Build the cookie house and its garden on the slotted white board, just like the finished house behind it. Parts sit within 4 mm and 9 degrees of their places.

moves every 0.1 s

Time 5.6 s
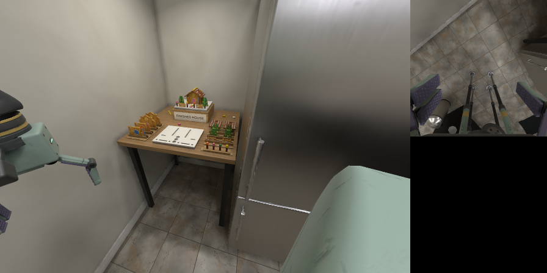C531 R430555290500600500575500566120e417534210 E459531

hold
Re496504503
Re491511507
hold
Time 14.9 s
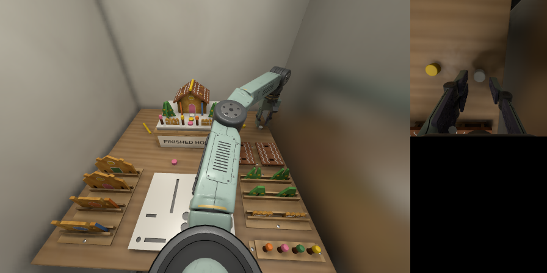C543 R580607400500600500600500496038e519555334 E500543

R501507501
R501513501
R500514501
R500510501
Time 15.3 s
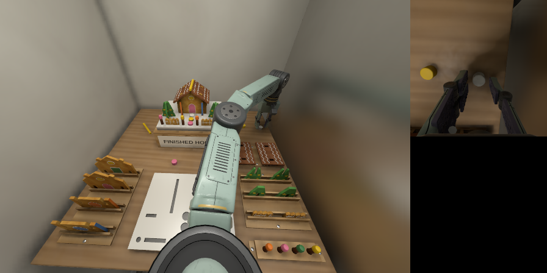C543 R580611400500600500600500496038e519557334 E500543

hold
hold
R500500500500500499476
hold
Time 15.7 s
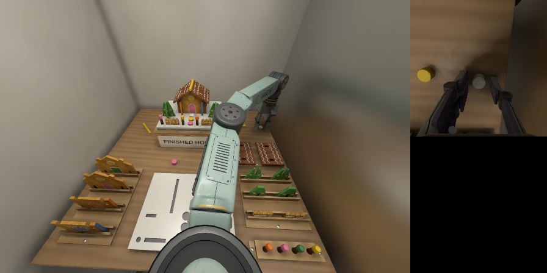C543 R580613401500600500600500496037e519558334 E500543

hold
hold
hold
hold
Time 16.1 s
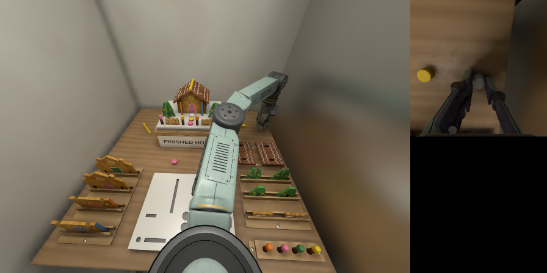C543 R580613401501600500600499496021e519558334 E500543

R499498499
R497488495
R492477489500500500504
R483475475
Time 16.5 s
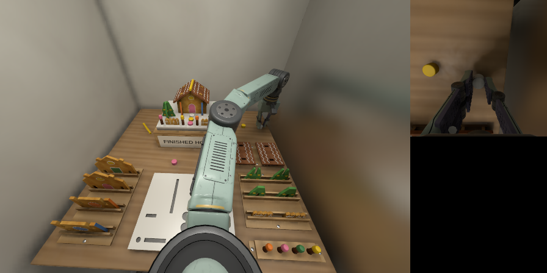C543 R579608398500600501600500496021e515555334 E500543

R474481462e445477499
R469489454
R468493452
R466495452
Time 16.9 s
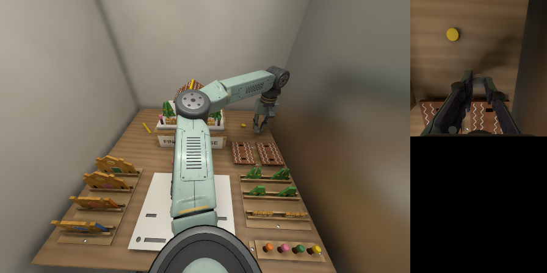C543 R569602384501600502600499496021e490547332 E500543

R464496455
R463496457
R460496459
R458495461
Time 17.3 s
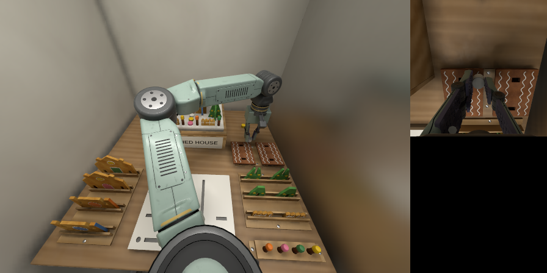C543 R552600363501600502600499496021e469542325 E500543

R456496463
R455496466
R453495467
R452495468
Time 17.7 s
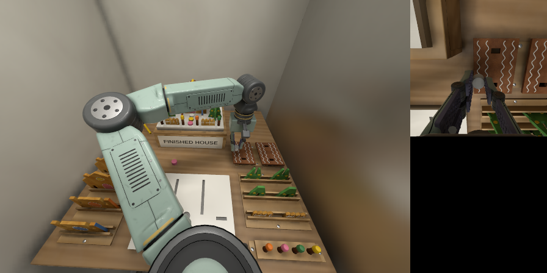C543 R533598348501600501600499496021e449540312 E500543

R452496469
R451496469
R452495470
R452495470e465507451
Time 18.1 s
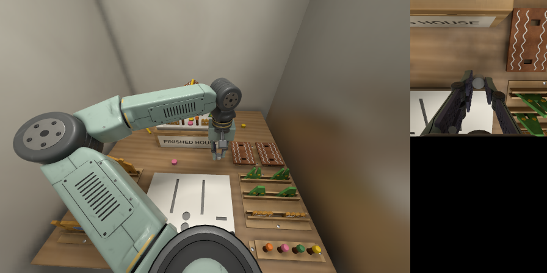C543 R513597335501600501600499496021e432542295 E500543

R452495469e468509448
R452496469e471511445
R451497469
R454502471
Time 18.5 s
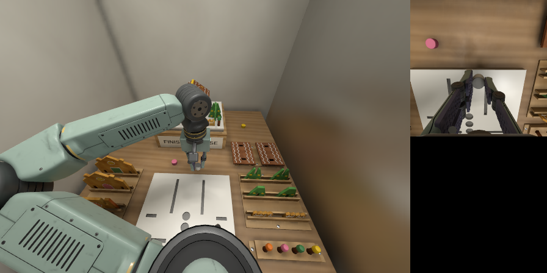C543 R493595322501600501600499496021e419548271 E500543

R459508475
R471517483
R483523490
R493518496
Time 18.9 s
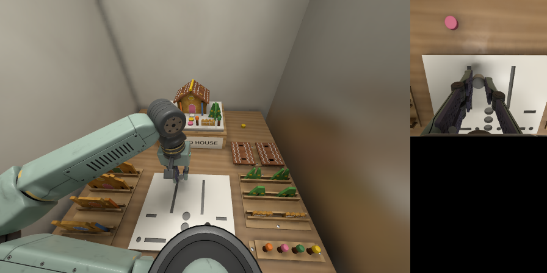C542 R480602314501600500600499496021e414558255 E500543

hold
hold
hold
B496499500
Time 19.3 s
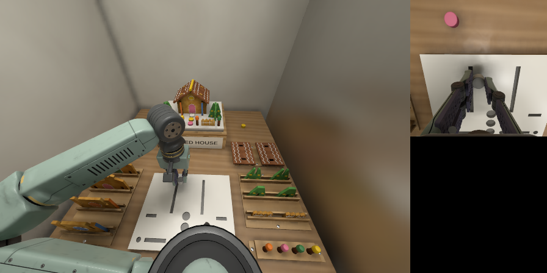C543 R480603314500600500600500496021e413558254 E500543

B484496500
B468492500
B456488500
B450487500
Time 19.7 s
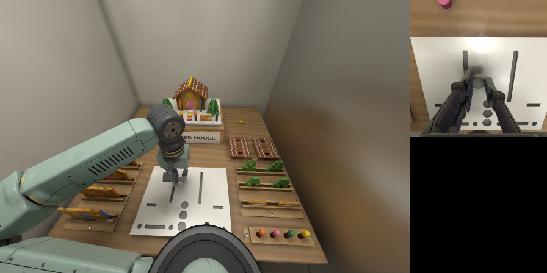C543 R480603314501600500600499496021e413558254 E500543

B451487500
B460490500
B475493500
R500501502499500500500
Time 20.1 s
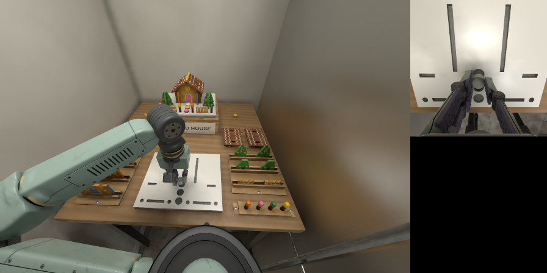C542 R480603314500600501600500496021e413559254 E500543

hold
hold
hold
hold
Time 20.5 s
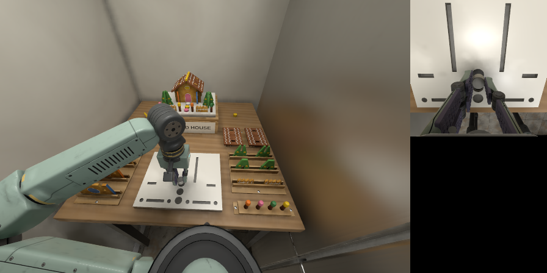C543 R480603314500600500600500496021e413558255 E500543

hold
hold
R500503501
R500507501
R500509502
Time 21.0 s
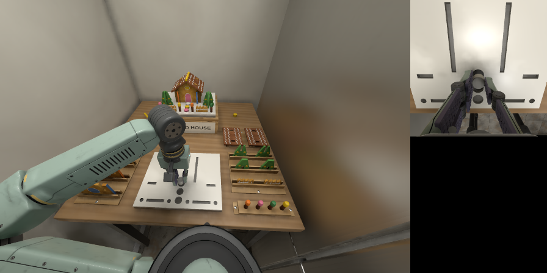C543 R480605314500600500600500496021e413559255 E500543

R499508502
R499507501
R500507500
R500506500
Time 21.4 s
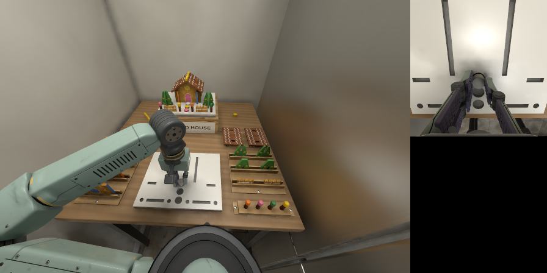C543 R480608314501600500600499496021e413561255 E500543

R500506500
hold
hold
hold
hold
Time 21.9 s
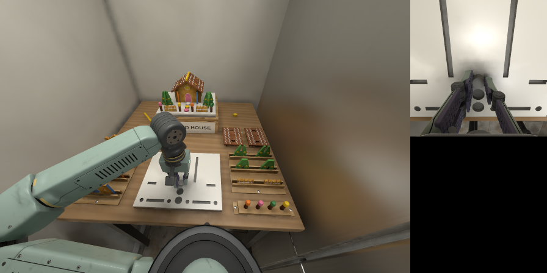C543 R480609314500600500600500496021e413562255 E500543

hold
R500501501
hold
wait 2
R499500500500500500514
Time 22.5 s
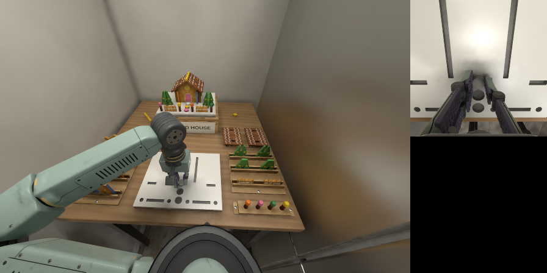C543 R480610315500600500600500496021e413562255 E500543

hold
R500500500
hold
hold
